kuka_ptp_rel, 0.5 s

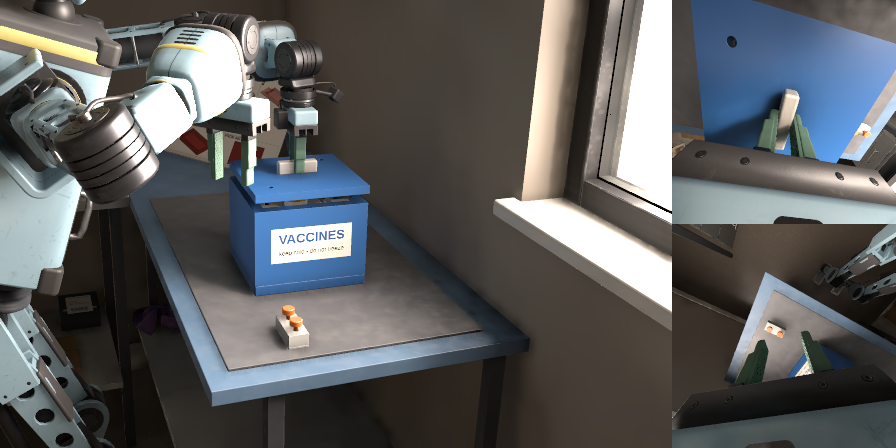R joints 141 84 -97 132 -69 107 11, 298 -369 317, 0 0 -100, -65 76 0, 47. L joints 116 -3 -94 67 99 -89 69, 499 -75 229, 0 0 -100, -2 -100 0, 17. Torso joints 472. Base. Camera 14 -1578 715, 33 87 -36, 94 -34 3

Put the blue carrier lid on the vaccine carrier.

R: PTP_REL {A1 -0.02, A2 -0.01, A3 -0.01, A4 -0.05, A5 -0.03, A6 0.00, A7 -0.04}
L: PTP_REL {A1 -0.60, A2 0.33, A3 -0.29, A4 0.62, A5 -0.48, A6 0.52, A7 0.25}
L: GRIP(0.7)
